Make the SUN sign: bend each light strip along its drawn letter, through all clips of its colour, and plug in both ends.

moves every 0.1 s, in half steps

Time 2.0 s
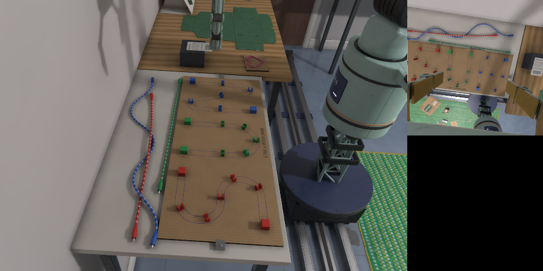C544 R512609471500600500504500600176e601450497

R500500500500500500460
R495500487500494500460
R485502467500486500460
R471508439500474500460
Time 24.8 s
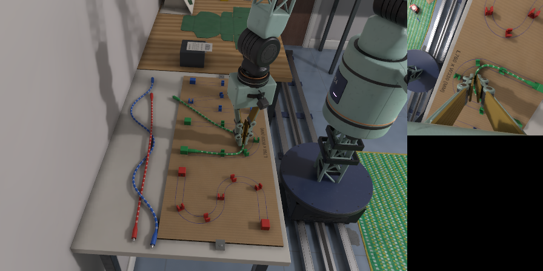C544 R539684437500600500403500476006e569486455

R506474498500514500500
R509490494502532499500
R513500490502552499500
R518498486502566499500
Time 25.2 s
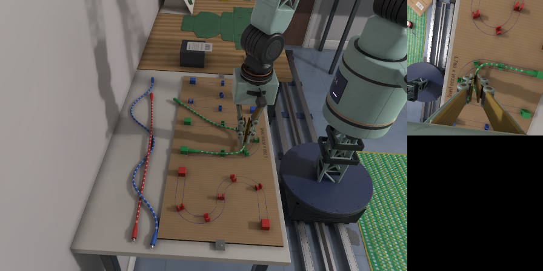C544 R541681436500600500400500504006e572484455

R519500484500574500500
R518500482500576500500
R518500480497576499500
R515500479497574499500
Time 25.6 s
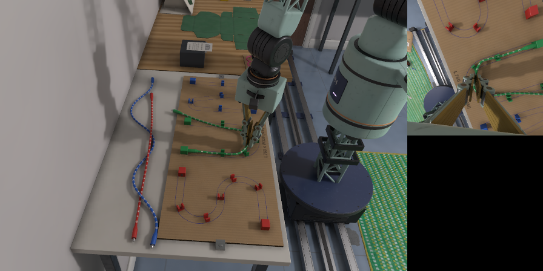C544 R545680432500600500413500549006e574483452

R512500478499574498500
R512500478499574498500
R510500481500562500500
R507502486498544501500
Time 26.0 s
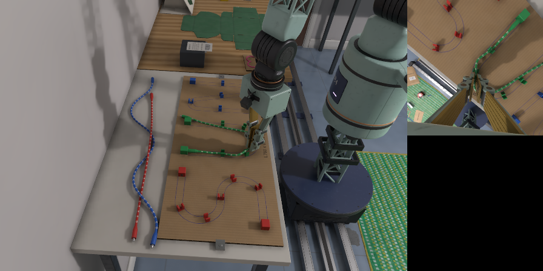C544 R547681428500600500450500587006e576484449

R503508492498524501500
R501514497
R500520500
R498520501500500500514
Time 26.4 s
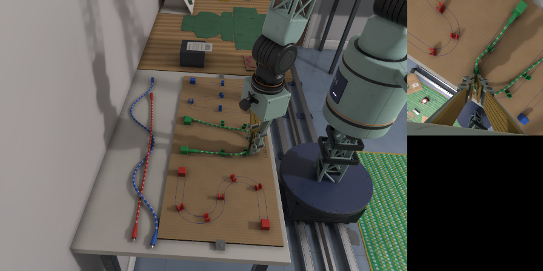C544 R548683427500600500456500590006e575485447

R497514499
hold
hold
R501498502500500500503
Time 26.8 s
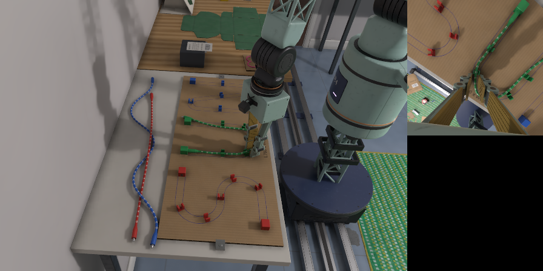C544 R547685427500600500456500590020e574487447

R501480502
R500464500500498500500
R499468498500484500500
R497484497500464500500
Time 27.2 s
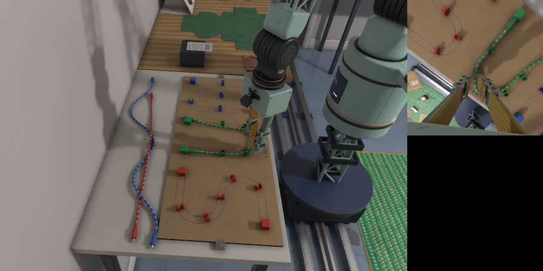C544 R547679427500600500450500587024e577483449

R492496497502442499500
R491494495500426500500
R490494496500418500500
R490494496500416500500
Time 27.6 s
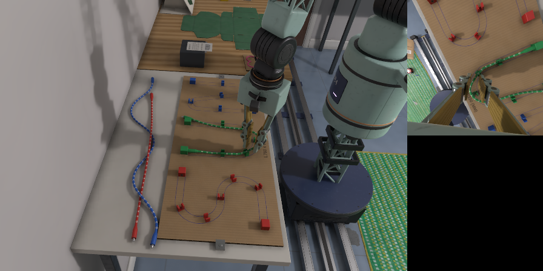C544 R545678426500600500413500549023e577482449

R489496494500416500500
R489498494500418500500
R488502496500418500500
R490504496500418500500
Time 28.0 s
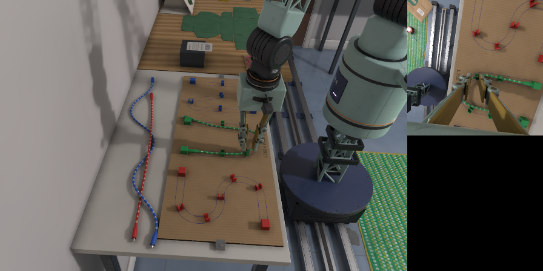C544 R543678425500600500400500500023e577483449

R491504495500426500500
R494504496501442502500
R495510498499464503500
R497518499498484501500
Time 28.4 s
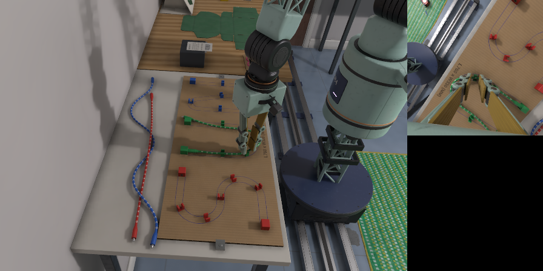C544 R542679424500600500410500457024e576484448

R498522501
R500522500
R502516499
hold
